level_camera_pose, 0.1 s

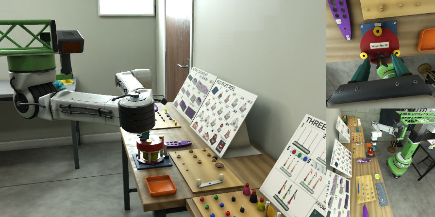R -84 439 1180, 0 100 0, 32 0 -95, 62. Base. Camera 564, 0 27 96, 100 1 0
R479610545500600500532500405062 B500500500

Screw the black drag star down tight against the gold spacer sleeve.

R479610545500600500573500431062
